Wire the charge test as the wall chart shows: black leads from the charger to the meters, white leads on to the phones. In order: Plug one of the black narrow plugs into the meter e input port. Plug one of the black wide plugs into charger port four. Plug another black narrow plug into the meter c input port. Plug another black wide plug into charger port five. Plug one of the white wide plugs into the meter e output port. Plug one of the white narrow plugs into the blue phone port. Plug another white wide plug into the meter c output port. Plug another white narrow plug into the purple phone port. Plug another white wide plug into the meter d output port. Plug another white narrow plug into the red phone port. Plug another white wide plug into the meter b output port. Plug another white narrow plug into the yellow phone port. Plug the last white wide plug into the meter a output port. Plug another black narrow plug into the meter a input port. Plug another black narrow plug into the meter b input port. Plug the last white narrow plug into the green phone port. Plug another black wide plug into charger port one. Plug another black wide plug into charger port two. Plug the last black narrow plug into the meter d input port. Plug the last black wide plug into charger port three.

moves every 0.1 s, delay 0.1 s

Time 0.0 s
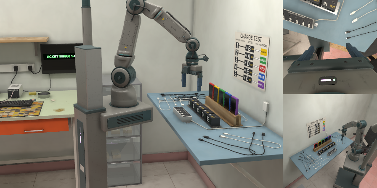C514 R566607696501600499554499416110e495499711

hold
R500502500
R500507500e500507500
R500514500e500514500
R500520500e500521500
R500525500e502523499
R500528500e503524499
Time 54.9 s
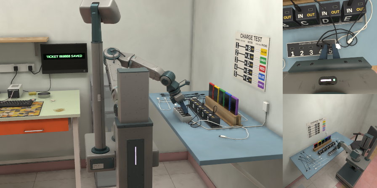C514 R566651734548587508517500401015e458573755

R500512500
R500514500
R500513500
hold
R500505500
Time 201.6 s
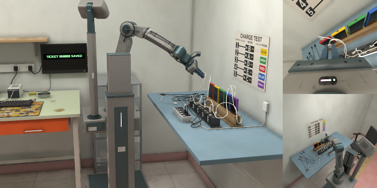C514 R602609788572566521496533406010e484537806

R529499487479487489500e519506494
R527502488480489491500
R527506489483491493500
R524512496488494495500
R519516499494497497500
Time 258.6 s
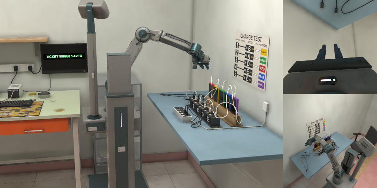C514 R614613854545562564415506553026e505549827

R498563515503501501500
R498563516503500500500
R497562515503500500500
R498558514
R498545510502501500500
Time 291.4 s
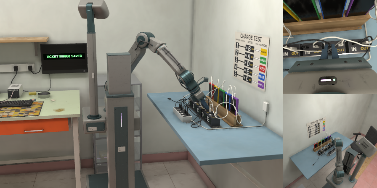C514 R597647741557582509517498402010e507552782

R499506500
R499502500
R499500500
R499498500
hold
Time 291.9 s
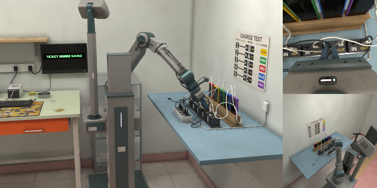C514 R597647741556583508517499401010e507552783

hold
R499498500500500500513
hold
hold
hold
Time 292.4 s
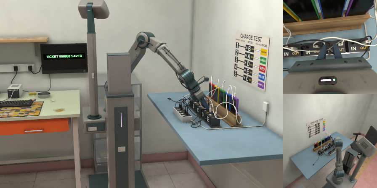C514 R597647741556583508516499401023e507551783

R500499500
R497495500
R493490499
R488480498
R484471499500500500503
R482465505503501502500
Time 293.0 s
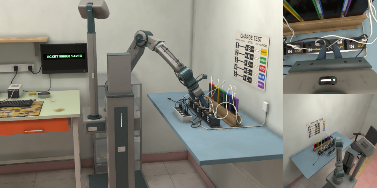C514 R593639740556583508516499401026e502548785

R481465515507503505500
R482470531513507509500
R481478546519511513500
R482489554521513516500
R482498554521513518500
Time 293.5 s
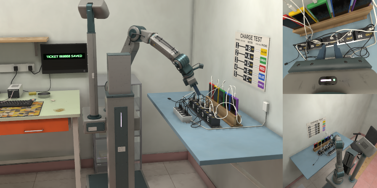C514 R583626757544587521501523403026e494542794

R482504555520513519500
R482506555519513520500
R481508555517513521500
R482510555516513521500e501500506
R482512555515514522500
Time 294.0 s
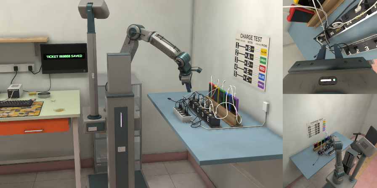C514 R574630784521588542467546418026e493541800

R481512553515514523500
R481513554513513524500
R482514554512512525500
R481517556511512526500
R481519557510512528500
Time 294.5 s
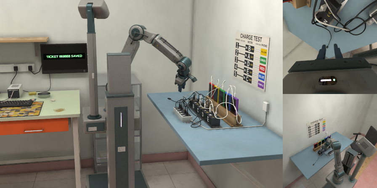C514 R565637811497581558431541440026e497543804

R480522556509511528500
R482524553507510527500
R483528548505509525500
R485531544504507524500
R488527534503506518500
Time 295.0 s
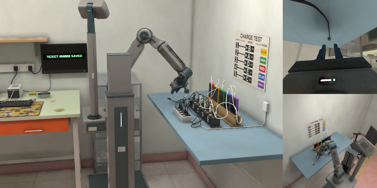C514 R556650837473567569411510456026e510550811

R492519523502504512500
R495509510501502506500
R499503503
R501500500
hold
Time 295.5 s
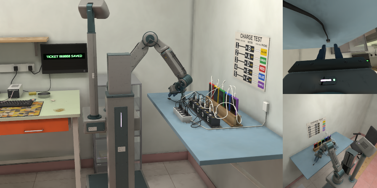C514 R554655843468562571408500460026e515553813

hold
R499501504
R498503508
R497505514500501499500e499499501
R496508517501502499500
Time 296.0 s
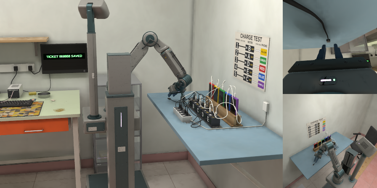C514 R553656846469563571408500460026e515553814

R495510518
R496513515
R498512510
R498510505
R499507502
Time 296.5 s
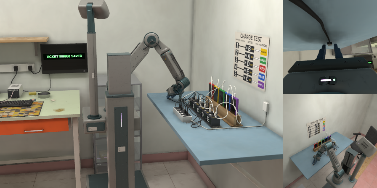C514 R551662852470562572408501461026e517555815

R500505500
hold
R500502500
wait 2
R500502500499501500473
hold
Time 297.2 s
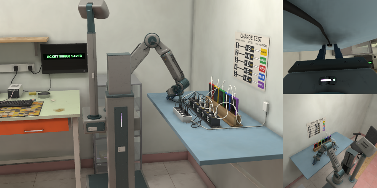C514 R551662852470562573408501461026e517555815

hold
hold
R499499500
R499493500
R499483497500499498500
R500473492500498496500
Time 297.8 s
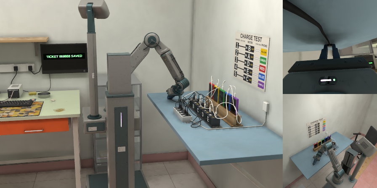C514 R551661853471562572408501462015e515553815

R500468482499497490500
R500468470498496483500
R500470460496494477500
R500473453495492474500
R500474451494490473500
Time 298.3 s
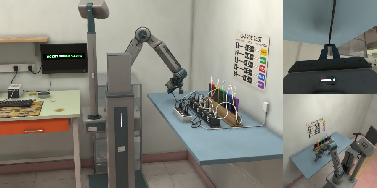C514 R551646839483571568414523455015e497542810

R500474449492490473500
R501475449491489473500
R502478449490489474500
R503482447489489475500
R505486445487488476500
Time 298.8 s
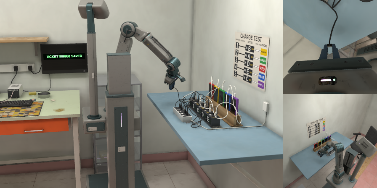C514 R552634814508582557442550436015e478536805

R505489445487488477500
R506490448486489479500
R506491448485489479500
R506491446484488479500
R506495444483488480500
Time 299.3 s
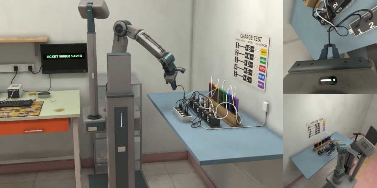C514 R555628787531586540477548415015e471535802

R505500444482488481500
R505506447480488482500
R505513449479488483500
R505521456479489484500
R506530466481491486500
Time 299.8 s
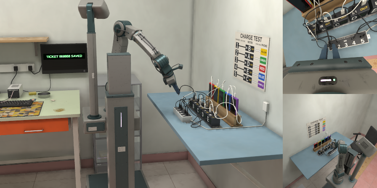C514 R557630760551583521507520402014e475536799

R508534478485493490500e521506486
R511533489490496494500
R512527496495498497500
R510518501
R507510502
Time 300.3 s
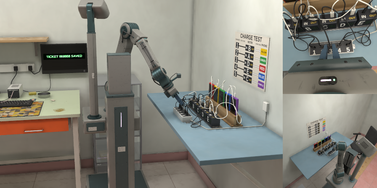C514 R562645752560579511517500402014e485539794

R503504501
hold
hold
R497501500499500500500
R496504500
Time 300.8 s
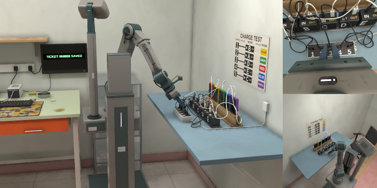C514 R563647752560579511517500402014e486539793

R496506500
R499507500
R500507500
R500508500
R500509500
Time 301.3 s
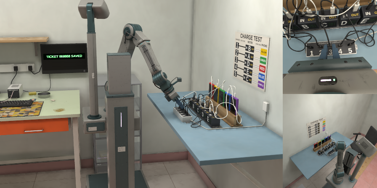C514 R562650752560579510517499402014e488540792

R500510500
R500512500
R500514500
R500513501
R500509501
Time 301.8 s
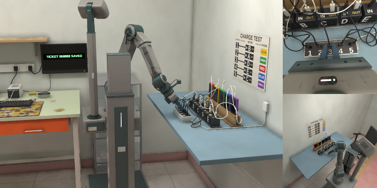C514 R562653752562578510518499402015e490541791

R500506501
R500502501
R500499501
R500498501
R500497501
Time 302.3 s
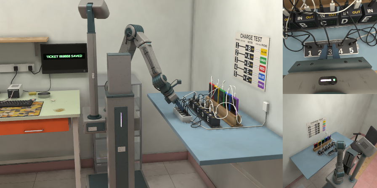C514 R562653752560579510517499401014e489541792

hold
hold
R499497501500500499510
R499497501500500499509
R499499500
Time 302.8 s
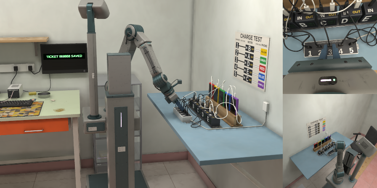C514 R562652752560579509517499401024e489540792

hold
R500500500
R497496500
R494492499
R488483498
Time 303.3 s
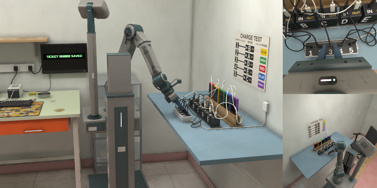C514 R561651752560579509517499401023e487540793

R484474498
R485466498
R492461499500500501500
R506456502500500503500
R519451504500500505500
